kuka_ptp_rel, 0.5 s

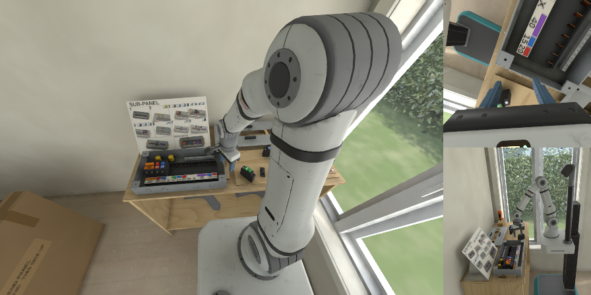R joints -14 9 136 1 35 74, 394 85 119, 0 1 -100, 87 49 0, 60. Torso joints 545. Base. Head -5 49. Camera 1 144 694, 65 -6 -76, -9 -100 0

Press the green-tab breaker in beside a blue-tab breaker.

PTP_REL {A1 15.45, A2 -2.51, A3 3.51, A4 -0.07, A5 -0.87, A6 -24.27}
